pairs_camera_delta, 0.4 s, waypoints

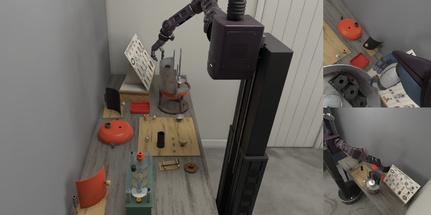R -14 -298 1696, 19 80 57, -96 28 -6, 22, tips 13 22 105, 18 57 105, 4 57 105, -10 57 102, -23 58 92. Base. Camera 983, 3 -85 -52

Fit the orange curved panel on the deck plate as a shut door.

position x=-19 y=+4 z=-31 rotation rx=-0.1 ry=-24.1 rz=-2.1 thumb thumb_x=+0 thumb_y=+0 thumb_z=+0 index index_x=+0 index_y=-1 index_z=+0 middle middle_x=-1 middle_y=+0 middle_z=+0 ring ring_x=+0 ring_y=+0 ring_z=+0 little little_x=+0 little_y=-1 little_z=+0 | base forward=+0 left=+0 turn_left=+0.0
